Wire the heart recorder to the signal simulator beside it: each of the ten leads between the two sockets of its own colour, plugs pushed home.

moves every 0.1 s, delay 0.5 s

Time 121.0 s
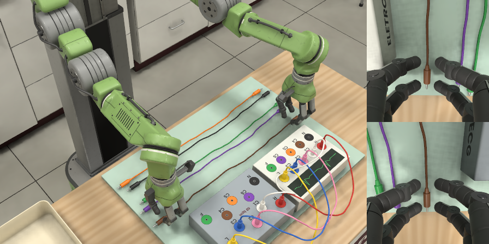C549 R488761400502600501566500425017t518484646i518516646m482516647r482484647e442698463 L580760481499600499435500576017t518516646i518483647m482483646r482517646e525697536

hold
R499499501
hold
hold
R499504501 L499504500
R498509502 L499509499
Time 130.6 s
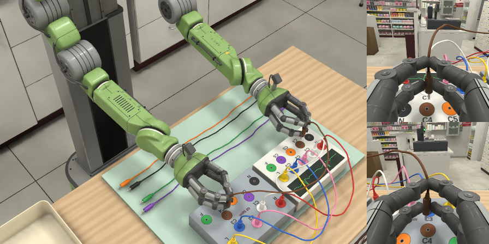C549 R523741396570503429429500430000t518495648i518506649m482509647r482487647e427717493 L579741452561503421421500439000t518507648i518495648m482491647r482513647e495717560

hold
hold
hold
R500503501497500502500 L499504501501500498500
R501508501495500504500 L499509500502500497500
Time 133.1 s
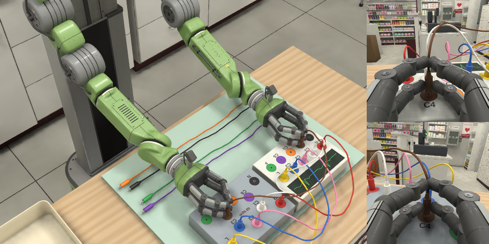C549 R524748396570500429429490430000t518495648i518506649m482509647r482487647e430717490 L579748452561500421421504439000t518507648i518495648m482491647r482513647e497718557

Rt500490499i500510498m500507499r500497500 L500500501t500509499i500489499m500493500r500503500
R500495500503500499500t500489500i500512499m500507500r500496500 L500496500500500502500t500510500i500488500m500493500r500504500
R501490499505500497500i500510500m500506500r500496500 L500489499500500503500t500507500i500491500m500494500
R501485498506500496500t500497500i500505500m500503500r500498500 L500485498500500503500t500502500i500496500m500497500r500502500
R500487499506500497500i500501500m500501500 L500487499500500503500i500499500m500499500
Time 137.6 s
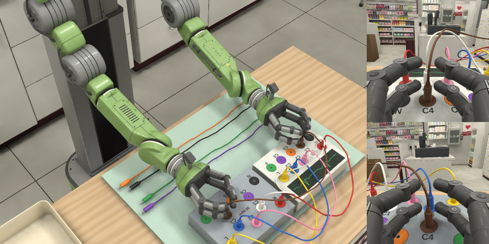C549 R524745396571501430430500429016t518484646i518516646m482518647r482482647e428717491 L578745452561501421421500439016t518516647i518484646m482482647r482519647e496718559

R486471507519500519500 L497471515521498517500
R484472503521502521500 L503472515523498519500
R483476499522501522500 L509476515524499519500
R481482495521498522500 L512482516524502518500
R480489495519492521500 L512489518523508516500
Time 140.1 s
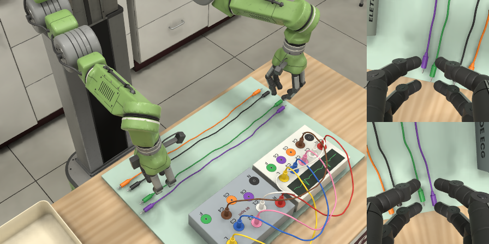C549 R480753417504600503561500421017t518483646i518516646m482516647r482484647e432692477 L572753497497600497429500570016t518516647i518484646m482484647r482516647e516692549

hold
hold
hold
R498504502 L499503501
R498509503 L499508501
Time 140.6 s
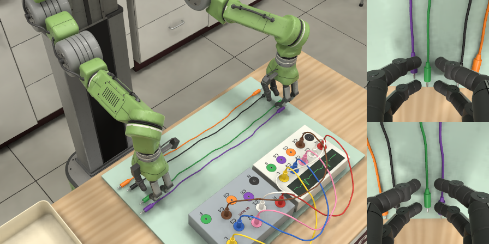C549 R479760417501600501567500425017t518483646i518516646m482516647r482484647e432697479 L572761499498600499434500575016t518516647i518484646m482484647r482516647e514696550

R498512503 L498511501
R499511501 L499511501
R499510501 L499510501
R499509501 L499509501
R500505501 L499507501
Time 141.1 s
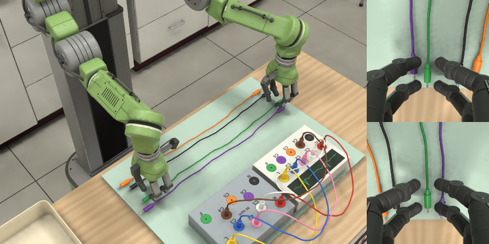C549 R478762418501600501566500425017t518483646i518516646m482516647r482484647e431698480 L571762499498600499433500575016t518516647i518484646m482484647r482516647e514697550

hold
Rm500501500 Li500498501e499508500
Lm500499500
Li500497501
Rm500501501
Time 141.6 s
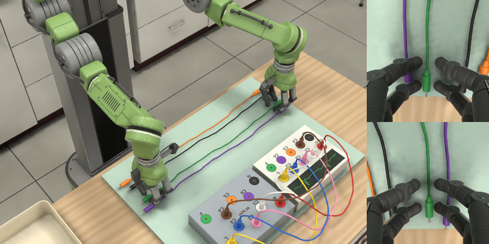C549 R478766418501600501566500425017t518483646i518516646m482516646r482483646e431699480 L571766499499600499433500575015t518516647i518485646m482484646r482517646e514698550

Lm500499501
Rr500500501
Rt500502500i500498500m500499500r500502500 Lt500497500i500502501m500501501r500498501
Rt500504500i500496500m500496500r500504500 Lt500495500i500505500m500504500r500496500
Rt500504500 Lt500495500m500505500r500495500
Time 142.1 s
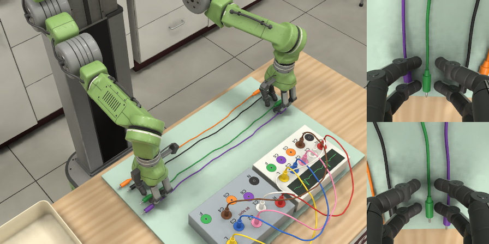C549 R478766418501600501566500425017t518483646i518516646m482516646r482483646e432699480 L571766499499600499433500575017t518516647i518484647m482484646r482517646e514699550

Rt500504500i500496500m500495500r500505500 Lt500495500i500507499m500505500r500494500
Rt500504500i500496500m500495500 Lt500495500i500506500m500505500
Rt500504500i500496500m500495500r500505500 L500503500499501500500t500495500i500505500m500499500r500494500
Rt500504500i500496500m500501500r500505500 Lt500495500i500505500m500498500r500493500
Rt500504500i500495500r500506500 Lt500495500i500506500
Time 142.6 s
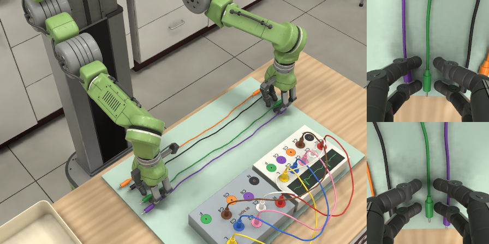C549 R478766418501600501566500425011t518487646i518513646m482515647r482483647e432699479 L571766499499600499433500575010t518512647i518486647m482487647r482516647e514699550

Rt500504500i500495500 Lt500494499i500506499r500492499
Rt500505500i500495500r500506499 Lt500493499i500507499r500491499
Rt500505500i500494500r500507499 Lt500496499i500504499
Rt500506499i500493499 Lt500497498i500504498
Rt500502499i500497499r500506500 Lr500490498
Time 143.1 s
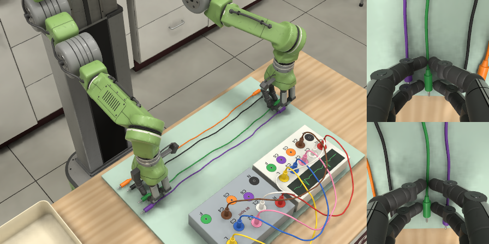C549 R478766419501600501566500425000t518493647i518508647m482512647r482485647e432699479 L571766499499600499434500575000t518507648i518492648m482487647r482515648e514699550

Rt500507497i500493496m500494498r500505498
Rt500511495i500487494m500488496r500510495
Lr500489498
Rr500509496 Li500503499
hold
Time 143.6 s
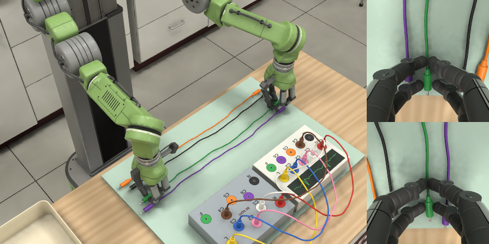C549 R478766418502600501566500425000t518493648i518506648m482514647r482490647e432699479 L571766499499600499434500575000t518507648i518492648m482487647r482514649e514699550

Lr500488498
Lt500497499r500488497
hold
Li500504498m500502499r500491496
Lt500493497i500509496m500507498r500485494
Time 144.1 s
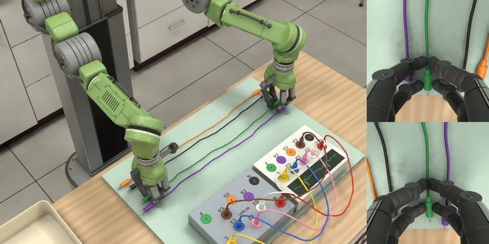C549 R478766418502600501566500425000t518494648i518506648m482512647r482490646e432699479 L571766499499600500434500575000t518507648i518492648m482487647r482514649e514699550

Lt500491496i500513494m500510496r500483493
hold
hold
hold
hold
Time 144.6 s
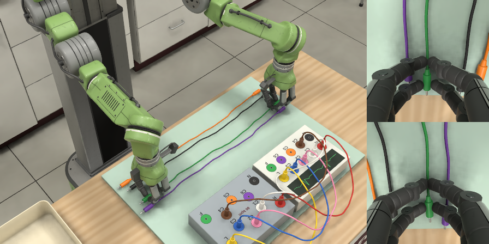C549 R478766418502600501566500425000t518494648i518506648m482512647r482490646e432699479 L571766499499600500434500575000t518506648i518492648m482488646r482511648e514699550

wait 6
L500503499
R501497501 L500497499
R502490502 L499490498e499500500
R502484502 L498484498e499499500
R500482503 L496482500i500511495r500487495
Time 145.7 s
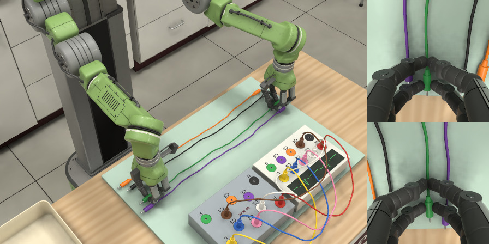C549 R478766418502600501566500425000t518494648i518506648m482512647r482490646e432699479 L571766499499600499434500575000t518505647i518493647m482489646r482511648e514699550

R498488503 L497487502500500500500
hold
R499499501
hold
hold
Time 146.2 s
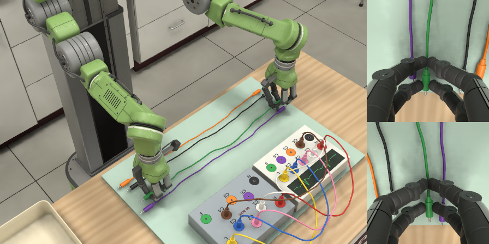C549 R479761418501600501566500425000t518495647i518506648m482512647r482490646e431697480 L571761498499600499434500575000t518505647i518493647m482487647r482509648e513699550

L499500500
hold
R499500501 L498500501
L499500501
hold
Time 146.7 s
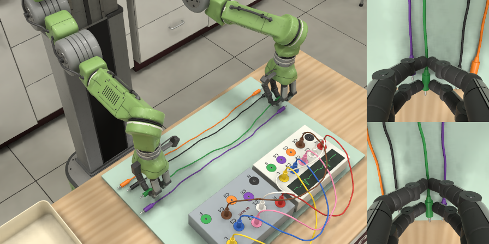C549 R479760419501600501566500425000t518495647i518506648m482512647r482490646e431697480 L571760498499600499434500575000t518505647i518493647m482487647r482509648e513698550

hold
hold
hold
hold
R502492499500505500500 L499492496500496500500
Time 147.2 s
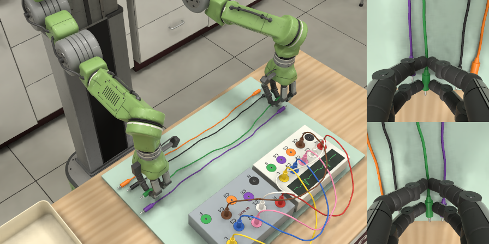C549 R479760419501600501566500425000t518495647i518506648m482512647r482490646e431697480 L570760498499600499434500575000t518505647i518493647m482487647r482509648e513698550

R506484496500510500500 L499484490500492500500
R511473491500516499500 L499474482499486500500
R513468488501521498500 L499468477499481501500
R514466486502524496500 L500467474497478502500
R513470486503525494500 L501470474495477503500
R513473486503525493500 L501473476492477504500
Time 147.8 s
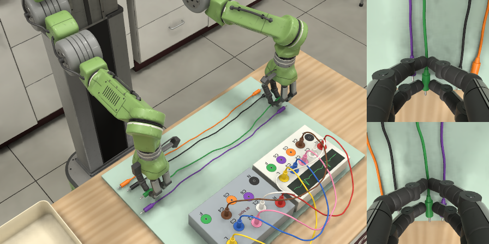C549 R480759418501600501563500422000t518495647i518506648m482512647r482490646e432695479 L570758497499600499431500573000t518505647i518493648m482487647r482509648e514697549

R512475487502526492500 L501474476491477504500
R512476487501526490500 L501476478491477503500
R511477487500525490500 L501478478490477502500
R511479488499524490500 L501479479489477501500
R511479488498525490500e497500502 L500480478489477501500
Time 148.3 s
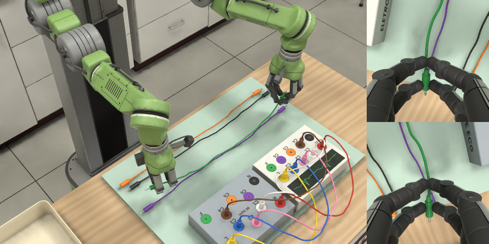C549 R487744411508600503529500404000t518495647i518506648m482512647r482490646e436684472 L571744484497600493410500544000t518505647i518493648m482487647r482509648e518686543

R510481489497525489500e497503505 L500480478489477500500
R510481489496524489500e497505506 L499481478489478499500e497500499
R511482489495524489500 L498481478488478498500
R512483490494524489500 L496483477487479497500
R512485491492523488500 L494486474486480495500
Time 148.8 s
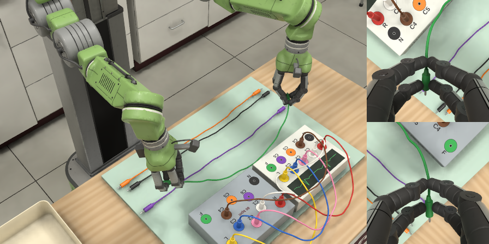C549 R494732404525597496484500401000t518495647i518506648m482512647r482490646e435681471 L572732472499597475400500505000t518505647i518493648m482487647r482509648e517682542

R513488491490521487500 L492488471485481493500
R515493491488519486500 L488493468484484492500
R516499492485516485500 L485499465482489490500
R516508494483510484500 L481509463480496488500
R515517496481504484500 L478517463478502487500
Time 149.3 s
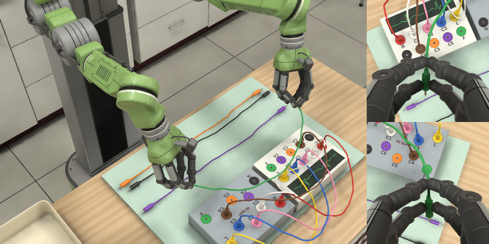C549 R501722397538588472441500419000t518495647i518506648m482512647r482490646e433684476 L571722457517588456407500463000t518505647i518493648m482487647r482509648e512685542

R512522499479500483500 L477523468477505487500
R509525501479499483500 L480526476476505486500
R504526503479499482500 L485528487475504486500
R500527505478499482500 L488530495475503486500
R497527507478500482500 L492530502476502487500
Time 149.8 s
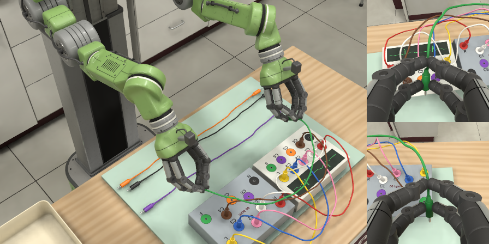C549 R509722392548569445424501435000t518495647i518506648m482512647r482490646e429696486 L565722440537569438414500448000t518505647i518493648m482487647r482509648e501696544

R496526507480500483500 L494529505477500488500
R496521506484500487500 L497524506481500490500
R496515504488500491500 L497517505487500493500
R498508502 L497509503493501496500
hold
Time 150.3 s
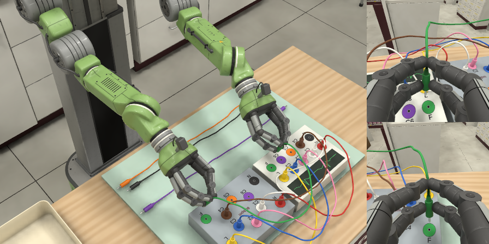C549 R512733392563529428425501434000t518495647i518506648m482512647r482490646e421712496 L557734430544529415411500454000t518505647i518493648m482487647r482509648e494712553

hold
hold
L500499501
hold
R500501501500500499500 L500501500
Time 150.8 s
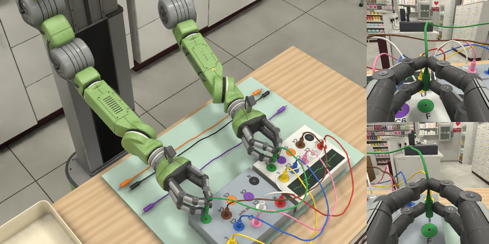C549 R511741393566502425425500434000t518495647i518506648m482512647r482490646e421717497 L556743432545502411411500455000t518505647i518493648m482487647r482509648e494717553

R499505501499500498500 L500505501500499501500
R499509502499500497500 L499509502501499502500
R499509501 L499509502
R499508501 L499508501
R499507501 L500507501
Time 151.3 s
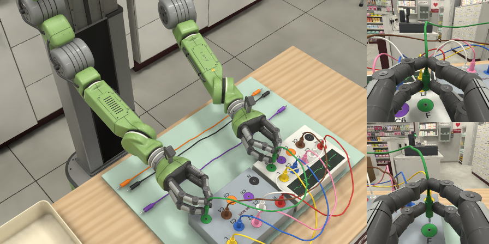C549 R511741394566502425425500434000t518495647i518506648m482512647r482490646e421717497 L556743432545502411411500455000t518505647i518493648m482487647r482509648e494717553

R500505501 L500506501
R500502501 L500502501i500512495
Lr500487494
hold
hold
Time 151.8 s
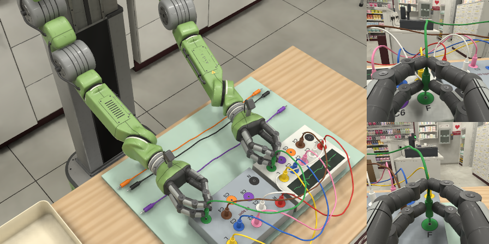C549 R511746394566500425425502434000t518495647i518506648m482512647r482490646e422718495 L556747432546504411411499454000t518505647i518492648m482487647r482509648e494717552

hold
hold
hold
R500503501 L500504501
R500506501 L500506501
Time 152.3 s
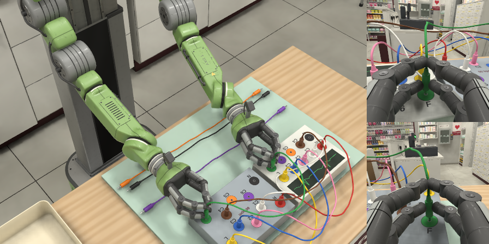C549 R511746394566500425425502434000t518495647i518506648m482512647r482490646e422718495 L556748432546504411411499454000t518505647i518492648m482487647r482509648e495717552

R500508501 L500508501
R499509501 L500509501
L500507500
hold
hold
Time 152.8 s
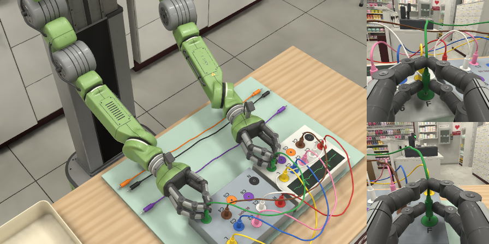C549 R511747394566499425425502434000t518495647i518506648m482512647r482490646e423718495 L556748432546503411411498454000t518505647i518492648m482487647r482509648e495717551

hold
hold
R500503501500500500500 L500503501
R500501501t500506497i500492495m500492497r500506497 L500501501500499500500t500496497i500509495m500508497r500490495
R500501501500500500500t500497499i500501498m500498499r500500499 Lt500504499i500500498m500502499r500499498
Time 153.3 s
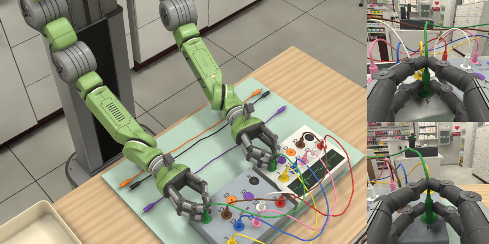C549 R511748394566499425425502434000t518495647i518506648m482512647r482490646e423718494 L556749432546503411411499454000t518505647i518493648m482487647r482509648e495717550

R500500501t500490499i500509499m500503500r500495500 L500500500t500510500i500492499m500497500r500506499
R500497500501500501500t500489499i500510499m500504500r500494500 L501495500t500511500i500491500m500496500r500507499
R501491499501500502500i500510500m500505500r500494500 L502488499501500499500i500491500r500507499
R501486498501500503500i500505500m500503500r500497500 L502483499i500496500r500504500
R501488499502500503500m500501500 L501484500501501499500
R500492500 L500489501
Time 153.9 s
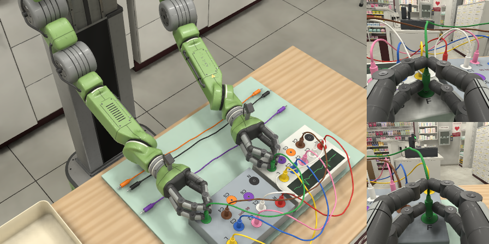C549 R511748394566498425425502434000t518493647i518507647m482513647r482489646e423718494 L556749432546503411411498453000t518507646i518492647m482487646r482510647e495717551

hold
hold
hold
hold
hold
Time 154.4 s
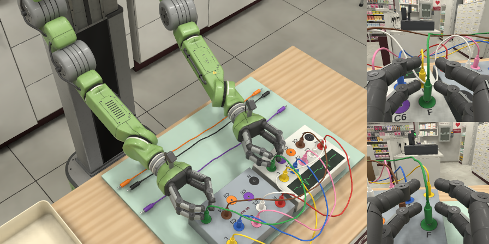C549 R511744393566503425425501434017t518483646i518517646m482517647r482483646e422717495 L557744431546504411411500454017t518517647i518484646m482483647r482517647e495716552

R499499501499500501500m500499500 Lt500499500i500501500m500501500r500499500
Rt500504500i500496500m500495500r500504500 L499498501499500500500t500495500i500505500m500505500r500495500
hold
Rt500504500i500496500m500495500r500504500 Lt500495500i500505500m500505500r500495500
Rt500504500i500496500m500495500r500504500 Lt500495500i500505500m500505500r500494500
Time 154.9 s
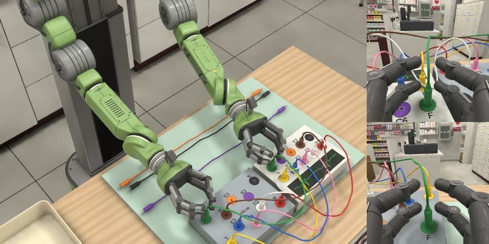C549 R511744393566503425425501434017t518483646i518517646m482517647r482483646e422717495 L557744431546504411411500454017t518517647i518484646m482483647r482517647e495716552

Rt500504500i500496500m500495500r500504500 Lt500495500i500505500m500505500r500495500
Rt500504500i500496500m500495500r500504500 L499499501t500495500i500505500m500505500r500494500
Rt500504500i500496500m500499499r500499500 Lt500495500i500505500m500501500r500499499
Rt500504500i500496500m500500499 Lt500498499i500504498m500506497r500493497
R500500501500499500500t500504500i500495500r500500499 L500500501t500491494i500515492m500517491r500483491
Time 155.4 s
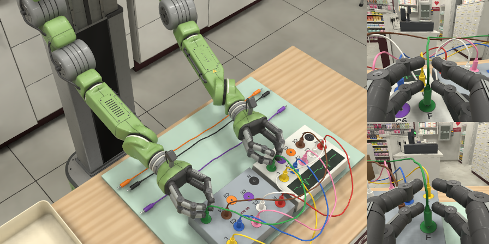C549 R511744393566503425425499434009t518488646i518512646m482511647r482488646e422717495 L557744431546503411411500454005t518511647i518489647m482489647r482511647e495716552

R500501501t500502499i500496498m500494498r500506498 L500501501t500497497i500507496m500509496r500491496
R499502501t500508495i500486493m500483493r500517493 L499503501t500488494i500518491m500520490r500479490
R499506501t500510494i500483491m500480491r500520492 L499506501t500479489i500528483m500532482r500468481
R499510502t500503498i500494497m500491497r500509497 L499511502t500476487i500532479m500536478r500464477
R499515502t500510495i500484491m500480490r500519491 L499516503
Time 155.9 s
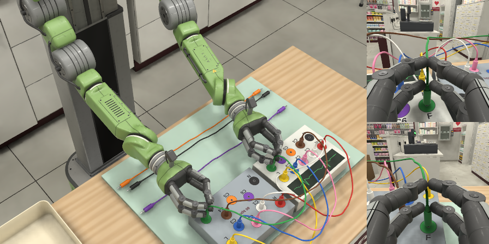C549 R512744393566503425425499434000t518494647i518507647m482510647r482488646e422717495 L557744431546503411411500454000t518506646i518494646m482491646r482509647e495716552

R498521502t500519489i500473483m500469481r500531482 L498521503
R498525502t500522487i500470479m500465477r500534478 L499524502
R498525502i500470480r500533479 L499526502
R498525502 L499526502
hold
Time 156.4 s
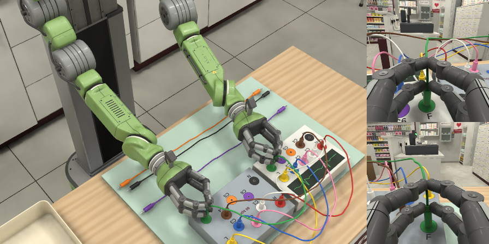C549 R511744393566501425425499434000t518494645i518505645m482509647r482490646e423717494 L557744431546501411411500454000t518504645i518495645m482492646r482508646e495716551

Lm500535477
hold
hold
R499513501502500502500t500518490i500474483m500469481r500530482 L499513501502500501500t500481488i500529482m500532480r500468480
R499502501500500501500t500507496i500488493m500483491r500516492 L499502501500500500500t500493495i500514492m500517491r500483491
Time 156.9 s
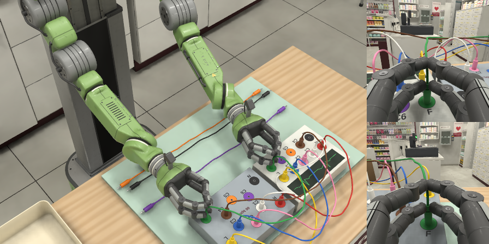C549 R511746393566499425425500434000t518495645i518505645m482508646r482491646e424717493 L557745432546498411411500454000t518504646i518495645m482492647r482508647e496716549

R500500500t500494500i500505500m500501498r500499499 L500500500t500507500i500496499m500499498r500501498
R499500501500500500500t500489501i500512501m500508500r500493500 L499500501500500500500t500512501i500489501m500492500r500508500
Ri500511502m500509501r500492501 Lm500491500r500509500
R498499503m500509501r500492501 L498499503t500506501i500491502m500491501r500509501
R494494507502500501500t500498501m500504501r500496501 L495494509502500501500m500496501r500504501
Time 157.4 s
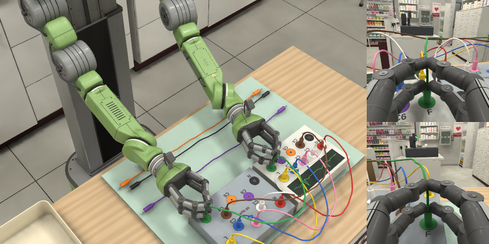C549 R511746393566499425425499434000t518495645i518505645m482508646r482491646e423718494 L557745432546498411411499454000t518505645i518495645m482491647r482508647e496717550

R490491513504500503500m500501500r500499500 L492491514505500502500m500500501r500501500
R489488514505500505500m500499500r500501500 L492489515507500503500m500501500r500499500
R491488511506500505500e491487510 L494487512507500503500m500502500e496500509
R493489507506500506500 L495488510508500504500r500499500
R495490506506500506500r500501500 L496490508508500504500
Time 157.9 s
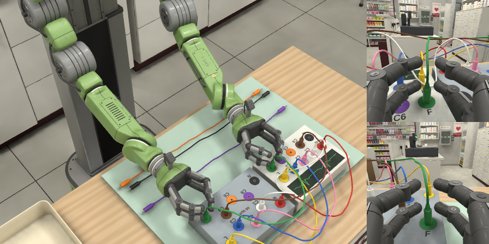C549 R511745394566500425425500434016t518484646i518516646m482518647r482482647e421718496 L556745432546499411411499454016t518516646i518484646m482482647r482518647e494717552

R495490506507500506500 L496491508509500504500
R494486505508500507500 L498487508509499505500
R493485504509500508500 L499486510510499506500
R494485505510500508500 L500486510511499506500
R495486505510500508500 L500486509512499506500
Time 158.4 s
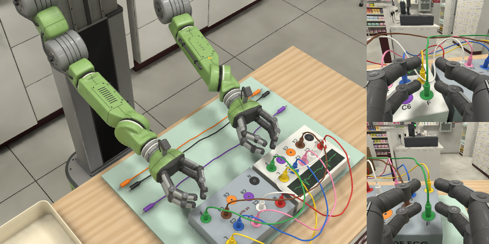C549 R506740399565514425425499434016t518484647i518516647m482517647r482483647e416712502 L553740438545514412411500454017t518516646i518484647m482484647r482517647e490717561

R495484502512501510500 L504483511514498507500
R493479496517502514500 L513481515519497511500
R491479492520500518500 L521480519524497513500
R490484491521495520500 L526484523525501514500
R490492493519489519500 L525492525524507512500
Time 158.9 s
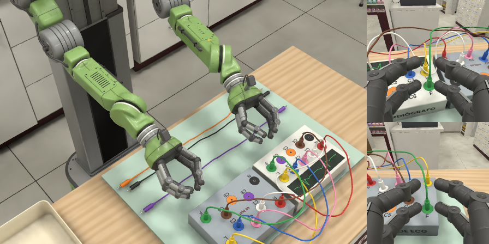C549 R503734401562534429425500434016t518484647i518516647m482517647r482483647e414705504 L553734443544534417412500453017t518516646i518484647m482484647r482517647e489713563

R489498496516483517500 L521500525522514510500
R488505500513478516500 L516505525519518508500
R487509503511475515500 L513508524517521506500
R487511505509474514500 L510511524516523504500
R488511505506473513500 L507512523515524502500
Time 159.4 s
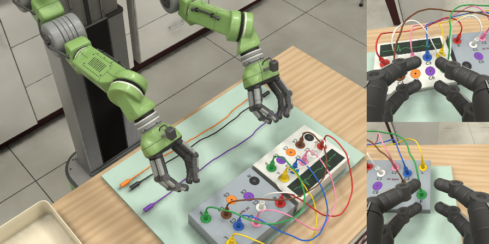C549 R499727398550570449429499430016t518484647i518516647m482517647r482483647e422692492 L562727453533570436411500454017t518516646i518484647m482484647r482517647e498701554

R489513506505473513500 L506514523514524501500
R489514507503473513500e508494484 L505514522513524500500e519485490
R489515508502473513500 L504515521512524499500
R488516509501473513500 L503516522512524498500
R488516510500473512500 L502516523512524497500
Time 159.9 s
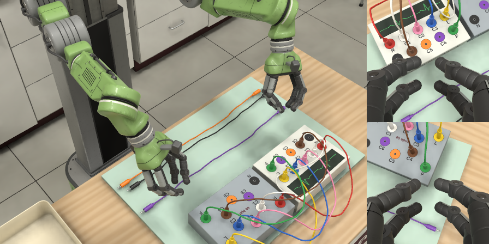C549 R493733400542590486470499405016t518484647i518516647m482517647r482483647e427684478 L568733466504589455400501494017t518516646i518484647m482484647r482517647e511692548

R488517510498472512500 L502516523512525496500
R488517510497472511500 L502517523511525495500
R487518511496473511500 L502519524510524494500
R486522511495474511500 L501522523509523493500
R487527511495475510500 L501527523509522493500
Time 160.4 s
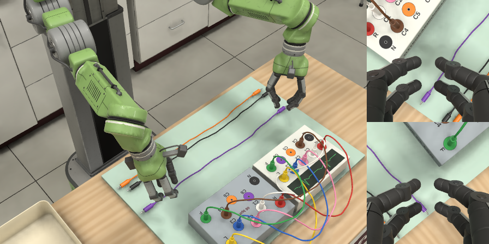C549 R487741404525597503513499401016t518484647i518516647m482517647r482483647e432681470 L570741476492596475405501532017t518516646i518484647m482484647r482517647e518687545

R489528509496480508500 L500529518507517494500
R494527505497489504500 L500527510504509496500
R498520502 L499520503
R499510500 L500509500
hold
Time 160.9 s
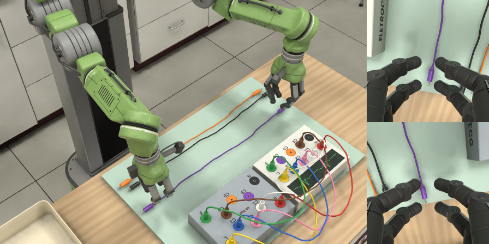C549 R480753410503600503561500421016t518484647i518516647m482517647r482483647e434686472 L571753490497600497430500571017t518516646i518484647m482484647r482517647e517692545

R499499501
hold
hold
hold
L499499501
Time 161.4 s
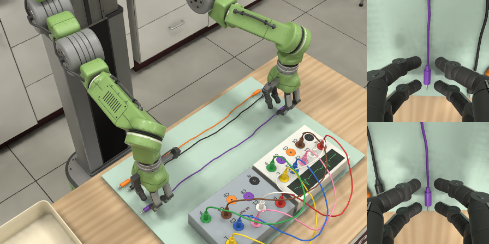C549 R479760410501600501565500424016t518484647i518516647m482517647r482483647e434690473 L572760491499600499433500574017t518516646i518484647m482484647r482517647e516696545

R499498501
hold
hold
hold
R500505501 L500503501500501501500
R500510501 L500508501
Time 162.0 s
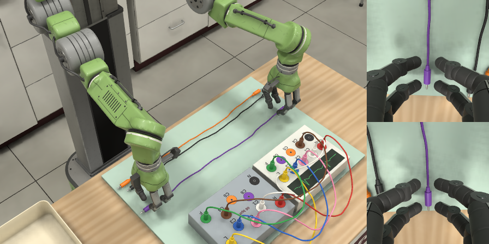C549 R479760410501600501565500424016t518484647i518516647m482517647r482483647e434690473 L572760491499600499433500574017t518516646i518484647m482484647r482517647e516696545

R500513501 L500512501500501500500
R499512501 L500512501
R499510501500500499500 L499510500
R499509501 L499508501
L498505501
hold
